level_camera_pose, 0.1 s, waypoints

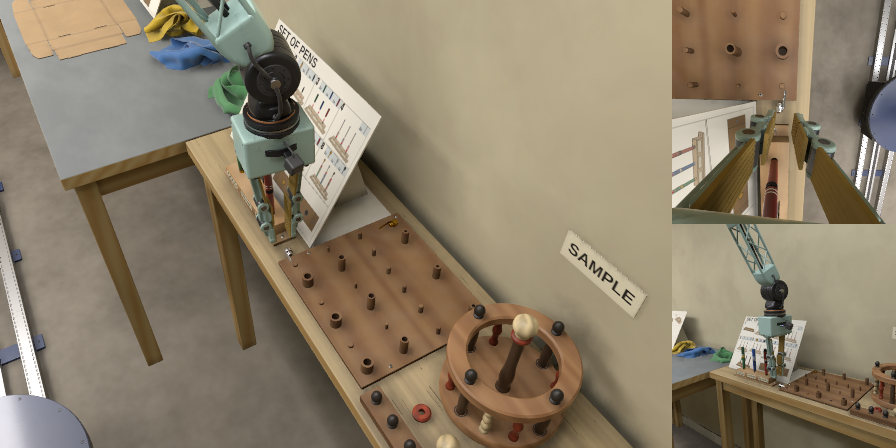R -107 804 796, -1 100 0, -92 -1 -38, 26. Camera 869, 0 71 71, 100 0 0
R473701449499600500408499462026

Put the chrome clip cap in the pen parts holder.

R475705449500600500409500459027
